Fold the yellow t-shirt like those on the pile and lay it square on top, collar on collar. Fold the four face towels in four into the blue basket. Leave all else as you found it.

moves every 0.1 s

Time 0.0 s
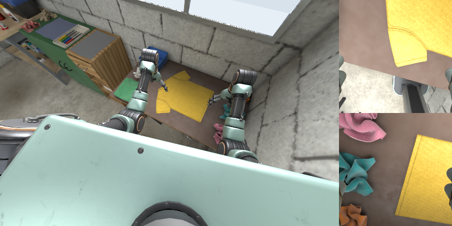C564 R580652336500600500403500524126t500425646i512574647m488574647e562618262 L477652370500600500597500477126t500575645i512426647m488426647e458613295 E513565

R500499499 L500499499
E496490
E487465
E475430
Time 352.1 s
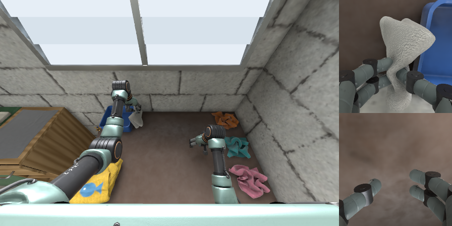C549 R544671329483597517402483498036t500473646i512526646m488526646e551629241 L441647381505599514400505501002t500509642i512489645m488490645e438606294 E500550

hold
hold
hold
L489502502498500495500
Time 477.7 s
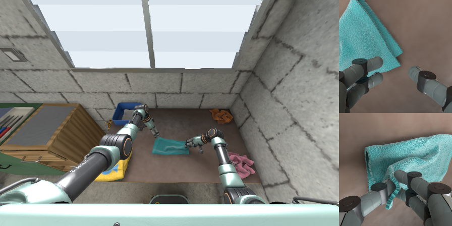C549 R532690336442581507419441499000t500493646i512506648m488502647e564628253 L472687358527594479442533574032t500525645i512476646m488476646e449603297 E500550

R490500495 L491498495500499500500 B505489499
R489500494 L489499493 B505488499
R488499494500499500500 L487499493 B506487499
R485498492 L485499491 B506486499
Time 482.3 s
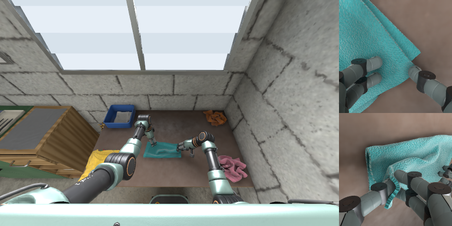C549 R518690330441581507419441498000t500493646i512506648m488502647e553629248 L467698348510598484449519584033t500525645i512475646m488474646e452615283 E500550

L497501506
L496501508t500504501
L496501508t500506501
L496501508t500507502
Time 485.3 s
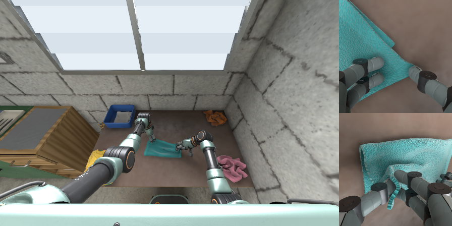C549 R516690331441581507419441498000t500493646i512506648m488503647e551628248 L464699356506599491448511585028t500523644i512478646m488479646e451611287 E500550

R501499498 Lt500495499i500505499m500505499
Lt500500501
Li500501501m500500501
Lt500503502i500500501m500499501
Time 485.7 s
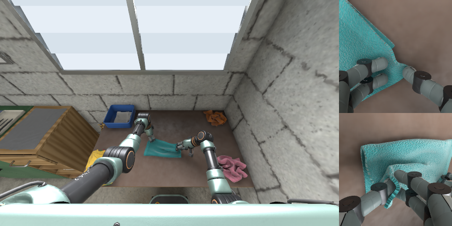C549 R516690331441581507419441498000t500493646i512506648m488503647e551629248 L464699355506599490448511585019t500518644i512482645m488483645e451611288 E500550

hold
L500500499i500499501m500499501
L499501499t500503501i500498501m500498501
L499502499501500501500t500501501i500500501m500499500
Lt500498500i500502499m500503499
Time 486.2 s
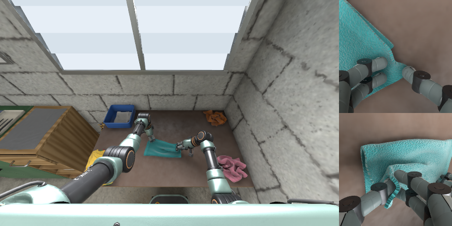C549 R516690331441581507419441498000t500493646i512506648m488503647e551629248 L464699356505599491448510585019t500517644i512482646m488481646e451611288 E500550

L499502499501500501500t500494498i500506498m500507498
L499502500t500488496i500511497m500511497
L499502499501500500500t500482492i500517494m500516494
L499501500t500483492i500517494m500515494
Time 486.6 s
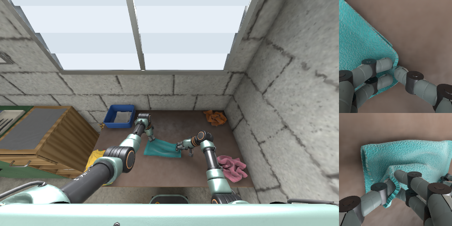C549 R516690331441581507419441498000t500493646i512506648m488503647e551629248 L464700356505600492448510585000t500505640i512490644m488491643e451611288 E500550

L499501500502500501500t500486493i500516494m500514494
L498501501t500491496i500513495m500510496
Lt500490496i500514495m500512496
L498502501m500511496
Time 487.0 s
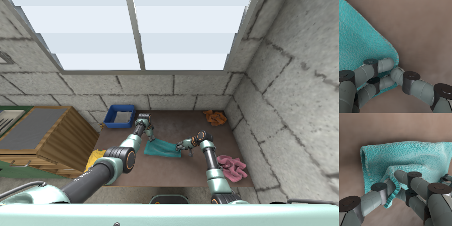C549 R516690331441581507419441498000t500493646i512506648m488503647e551629249 L464700356504600493448508585000t500503639i512490644m488493643e451611288 E500550

L498502501501500501500t500485492i500519492m500516493
hold
Lt500484490i500521490m500518491
L497502501501499500500i500522490m500518492
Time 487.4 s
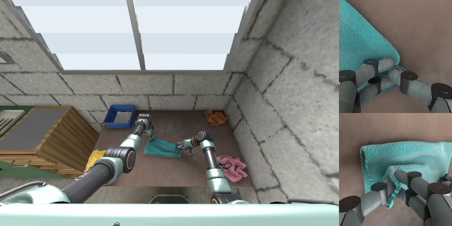C549 R516690331441581507419441498000t500493646i512506648m488503647e551629249 L464700357504600493448508585000t500500639i512490645m488494643e452611288 E500550

L497501501
Lt500485491
Lt500484490i500522489m500518491
Li500523489
hold
Lm500519490
hold
Lt500484489
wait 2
L500496498500499499500
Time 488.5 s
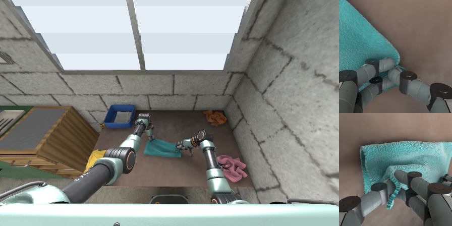C549 R516690331441581507419441498000t500493646i512506648m488503647e551629249 L464700357504600493448508585000t500500639i512491646m488495644e451611288 E500550

L500492495499498497500
L500489493499497496500t500484489i500523488
L501487492499497496500t500484490
L503486491498497496500
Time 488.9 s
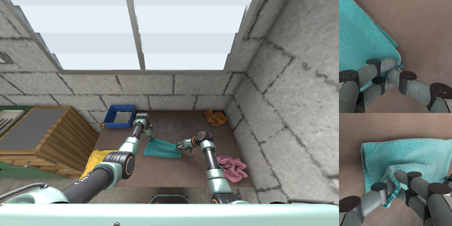C549 R516690331441581507419441498000t500493646i512506648m488502647e552629248 L464696354509599492445512583000t500499639i512493646m488499643e451615282 E500550

L503487492498498496500
L502492494499499497500i500523488
Lt500483489
hold
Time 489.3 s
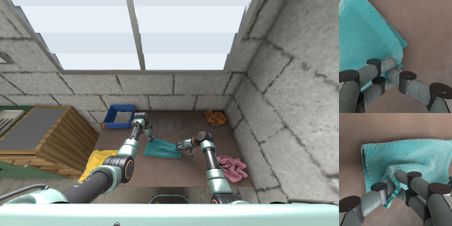C549 R516690331441581507419441498000t500493646i512506648m488502647e552629248 L465693352513599490444515581000t500499639i512493646m488499643e450617280 E500550

hold
Li500523487m500516491
R500498498 L500498498
R500495495501500500500 L499494493500500499500
